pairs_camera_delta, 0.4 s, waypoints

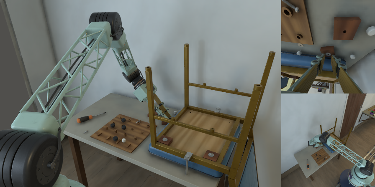R 157 137 1407, 64 77 -5, 55 -40 73, 28. Base. Camera 803, -6 -89 -44

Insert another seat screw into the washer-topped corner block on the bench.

position x=-26 y=-22 z=-7 rotation rx=-2.3 ry=-11.7 rz=+5.3 grip=-6 | base forward=+0 left=+0 turn_left=+0.0
